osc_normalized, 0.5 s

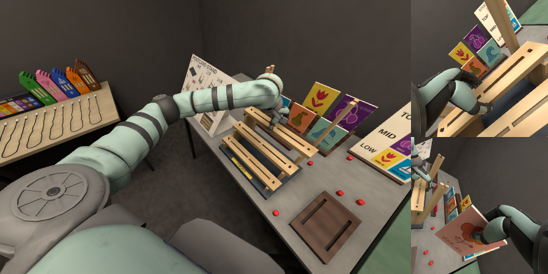R 451 -330 420, 16 5 -99, 95 25 17, 3, tips 13 31 105, 21 46 106, 6 47 106. L 555 -10 186, -3 -8 -100, -87 49 -1, 42, tips 13 -12 105, 20 -67 106, 5 -67 106. Base. Head 28 44. Camera 126 37 573, 55 34 -77, 47 -88 -6

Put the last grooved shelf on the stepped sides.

[0.000, 0.000, 0.000, 0.000, 0.000, 0.000, 1.00, 0.000, 0.000, 0.000, 0.000, 0.000, 0.000, 0.000, 0.000, 0.000, -0.001, 0.000, -0.032, 0.000, 0.000, 0.000, -0.06, -0.002, 0.069, 0.007, 0.005, -0.038, 0.004, 0.001, -0.038, 0.007, 0.000, 0.000, 0.000, 0.000, 0.000]
